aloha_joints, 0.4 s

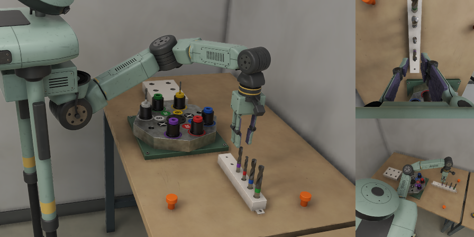R joints -4 115 83 80 66 100 21, 647 -351 149, -1 0 -100, -98 19 1, 30. Torso joints 608. Base. Camera -100 -1281 787, 44 78 -44, 88 -46 5
[-0.073, 1.999, 1.456, 1.400, 1.151, 1.748, 0.374, 0.25, 0.608, 0.000, 0.000, 0.000]

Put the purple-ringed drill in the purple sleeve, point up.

[-0.097, 1.928, 1.508, 1.495, 1.207, 1.660, 0.339, 0.25, 0.608, 0.000, 0.000, 0.000]
